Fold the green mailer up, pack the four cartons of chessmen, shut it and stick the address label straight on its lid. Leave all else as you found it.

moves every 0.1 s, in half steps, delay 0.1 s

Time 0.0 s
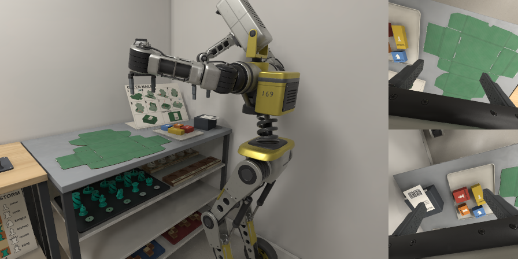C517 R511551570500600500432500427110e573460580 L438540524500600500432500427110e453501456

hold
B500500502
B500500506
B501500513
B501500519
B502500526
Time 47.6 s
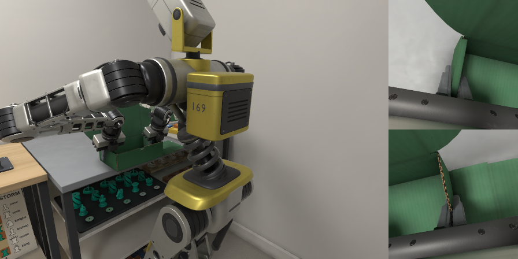C517 R449604502469590530569500573002e508518533 L409601465466588533569500572009e389543387

L497522499
L497532499
L499536498499502498508
L497536499500502500500
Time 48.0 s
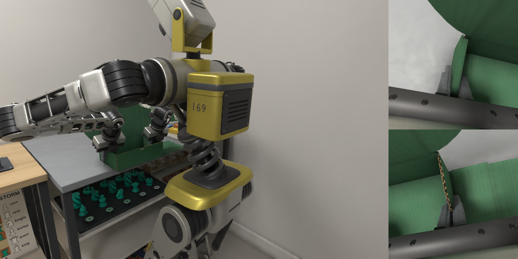C517 R449604502469590530569500573002e508518533 L409602465466588533569500572010e389542387

hold
L496532502
hold
hold
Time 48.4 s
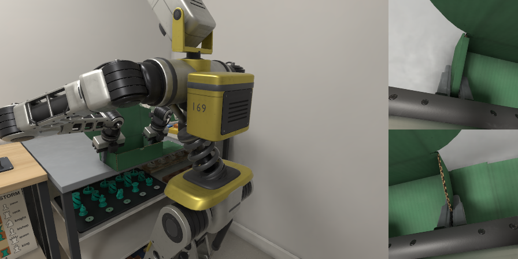C517 R449604502469590530569500573002e508518533 L409603464468590531569500572010e389542387

hold
hold
R499482503507500506540 L498516501503502503490
R502450504511500511540e509476505 L500504500501500502500
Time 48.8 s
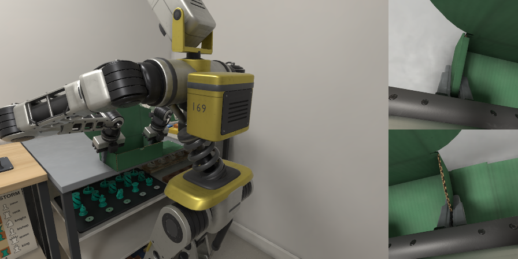C517 R449604502469590530569500573003e508518533 L409603464469590531569500572010e389543387

R511414495509500511533e520450507 L500502500
R531404487500500506500e539440510 L500502500502500499500
R557430502482498503500 L500502500502500499500
R575464525465494504500
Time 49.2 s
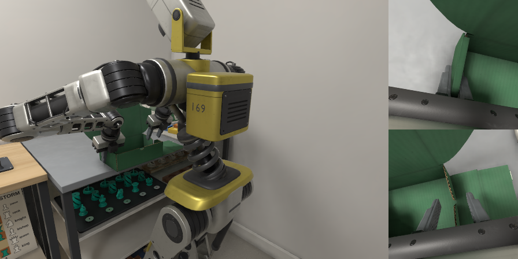C517 R454587501463587532569502573050e512510534 L409603464469590531569499572009e389543387

R585494539455492507500e703492505 L502502499
R582508542454492508500e702506480 L504502498
R576512542454494508500e680528459
R572514544456494509500e648548446 L502502499
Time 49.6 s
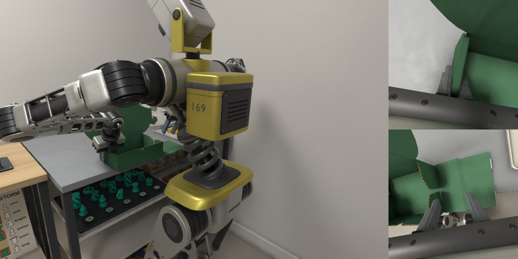C517 R472585509458591501564529571050e552507535 L410603464468590531569500572009e389542387

R572520544461494510500e616550441
R575536545468494511500e586538445
R575554547475496512500
R574566550479498513500
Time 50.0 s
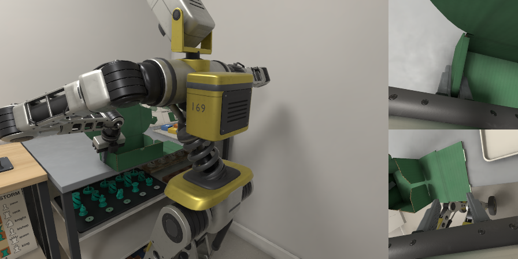C517 R487591519451584475559552562050e578517523 L410603464469590531569500572009e389543387

R566564544486498512500
R538538525
R512512508499498503500
hold
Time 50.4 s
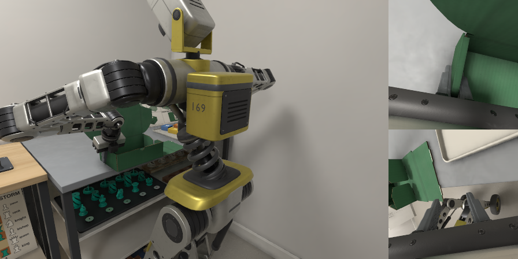C517 R498602526446578468554561557050e583519520 L410603464469590531569500572009e389542387

hold
R498536496505500496500
R497570493508502493500
R493580488508502493500e455512532
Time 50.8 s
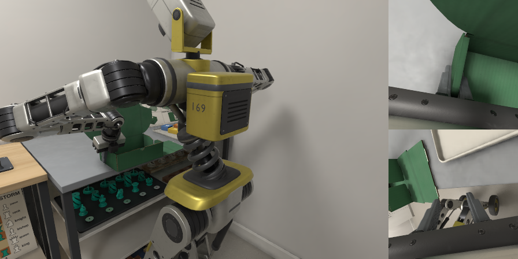C517 R498604526447579469555560558050e581519521 L410603464468590531569500572009e389543387

R486570482506502493500e459522526
R474544469e466522518
R465514462499500503500e477516512
R469474467493500509500
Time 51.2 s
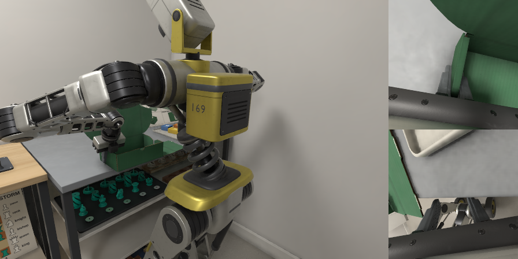C517 R494619521450582472558556560050e572522527 L410603464469590531569500572009e389543387

R478442477486500514500 L500502500
R478426479481500517500
R475428476481500517500
R469432472485500515500
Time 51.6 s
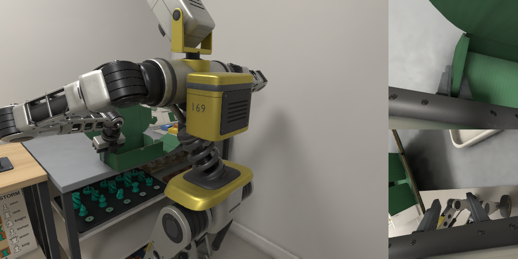C517 R489607515442573464552567553050e575522525 L410603464469590531569499572009e389543387

R466436469489500511500
R463444468492500507500
R457450468494500507500
R448456469495500504500 L501502502501500502500
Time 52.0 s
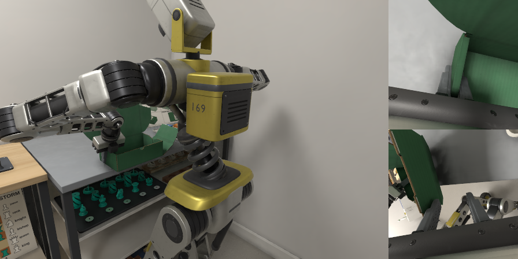C517 R482594509437565459546575548050e578520524 L410603464469590531569499573009e389543386

R442462470497500503500
R438472471
R436480470
R434492471e432494534
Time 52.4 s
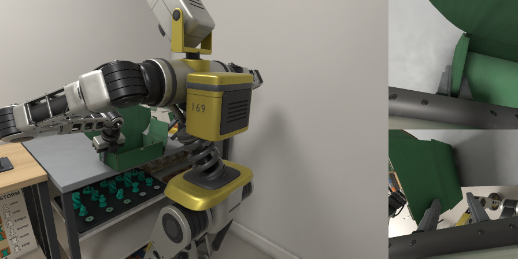C517 R469587502435563458545577547050e571521528 L410603464468590530568499573009e389543387

R435502473500502500500e427494532
R439514477504506500500e423494527
R449522480509508501500e425490522
R467522488514506497500e443490515
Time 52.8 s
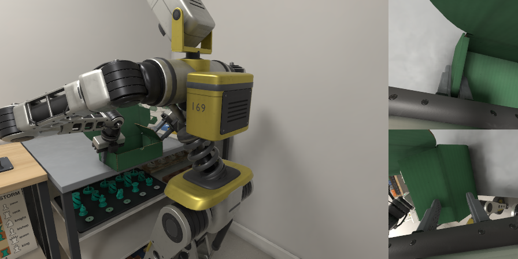C517 R456588496434564460545576547050e556520534 L409603464468590529567500574009e389543387

R483520496516506491500e462500507
R493520503520508490500
R494518507521508489500
R493522509529508486500
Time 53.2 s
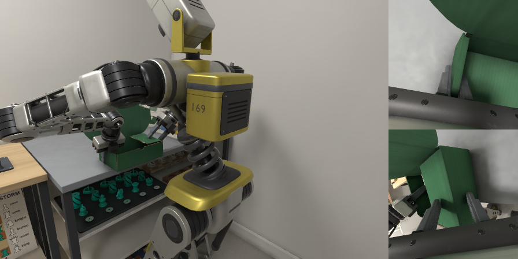C517 R452591495436572471551567554051e547520537 L409603464468590530568500573009e389543387

R492526512537510480500 L503502501
R488524513541510479500
R485520515543510478500
R483520516544506475500
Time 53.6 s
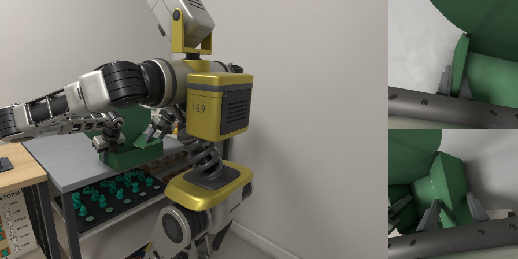C517 R450595497446584496562544565051e538524537 L410603464468590530568500573009e389543387

R478520515542504472500
R473524520543504474500e389494483
R472528520542502476500
R480520515528502484500
